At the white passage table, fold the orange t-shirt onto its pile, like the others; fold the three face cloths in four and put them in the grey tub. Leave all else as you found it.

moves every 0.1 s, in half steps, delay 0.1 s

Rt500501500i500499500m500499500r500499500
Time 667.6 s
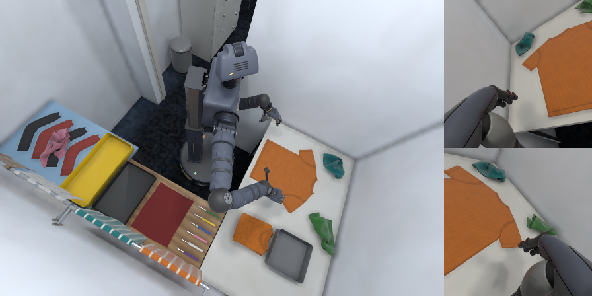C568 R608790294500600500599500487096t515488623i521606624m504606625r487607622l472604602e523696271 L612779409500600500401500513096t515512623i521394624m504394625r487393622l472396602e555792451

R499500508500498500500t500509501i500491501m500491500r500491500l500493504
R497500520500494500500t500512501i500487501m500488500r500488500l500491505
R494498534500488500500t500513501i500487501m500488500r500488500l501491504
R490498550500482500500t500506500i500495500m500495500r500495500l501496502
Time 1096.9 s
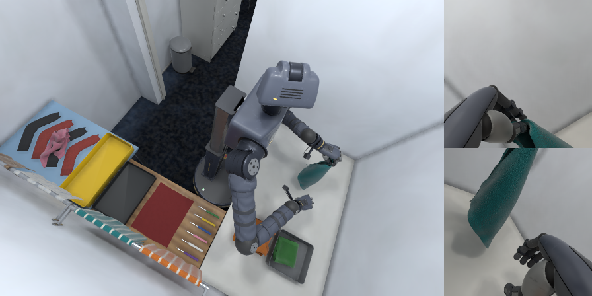C568 R652786285525597508592474530042t515518624i521575625m504575625r488576622l472578609e553721233 L675734327551582474427557537000t515460625i522445627m502448626r487453622l472451609e623753416

hold
hold
hold
hold
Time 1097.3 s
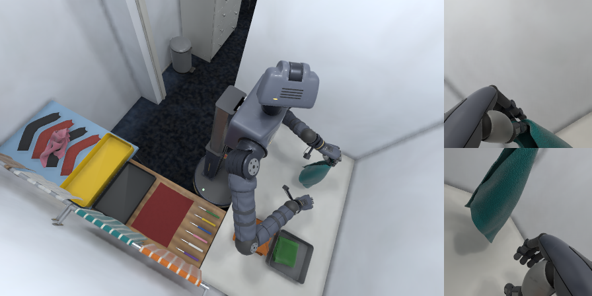C568 R652786285525597508592474530042t515518624i521575625m504575625r488576622l472578609e553721233 L675734327551582474427557537000t515460625i522445627m502448626r487453622l472451609e623753416

hold
hold
hold
hold
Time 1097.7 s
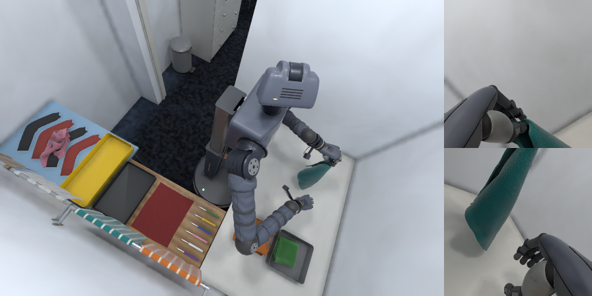C568 R652786285525597508592474530042t515518624i521575625m504575625r488576622l472578609e553721233 L675734327551582474427557537000t515460625i522445627m502448626r487453622l472451609e623753416

hold
hold
hold
hold
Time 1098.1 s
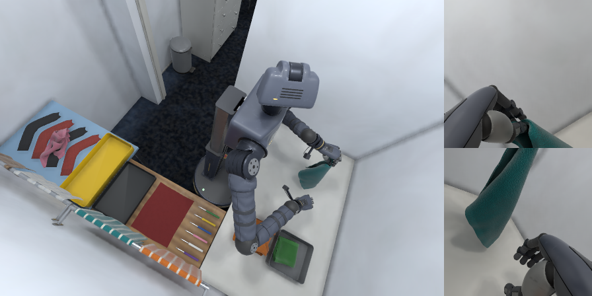C568 R652786285525597508592474530042t515518624i521575625m504575625r488576622l472578609e553721233 L675734327551582474427557537000t515460625i522445627m502448626r487453622l472451609e623753416

hold
hold
hold
hold
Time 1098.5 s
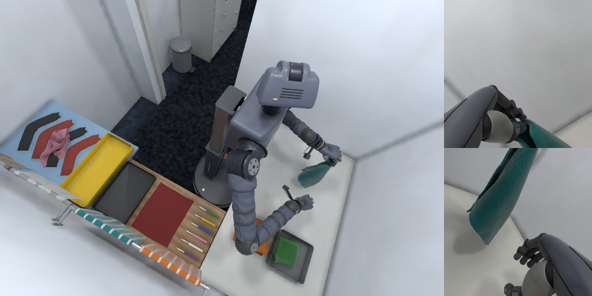C568 R652786285525597508592474530042t515518624i521575625m504575625r488576622l472578609e553721233 L675734327551582474427557537000t515460625i522445627m502448626r487453622l472451609e623753416

hold
hold
hold
hold
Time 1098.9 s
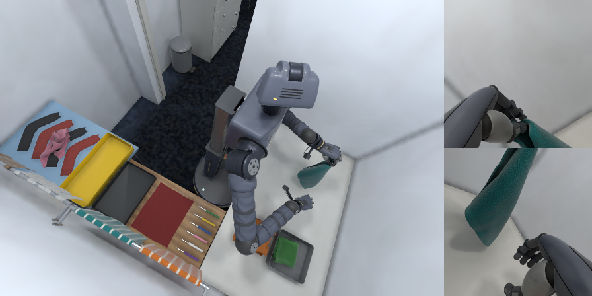C568 R652786285525597508592474530042t515518624i521575625m504575625r488576622l472578609e553721233 L675734327551582474427557537000t515460625i522445627m502448626r487453622l472451609e623753416

hold
hold
hold
hold
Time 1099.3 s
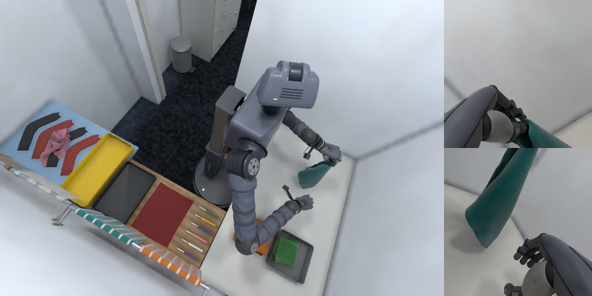C568 R652786285525597508592474530042t515518624i521575625m504575625r488576622l472578609e553721233 L675734327551582474427557537000t515460625i522445627m502448626r487453622l472451609e623753416

hold
hold
hold
hold
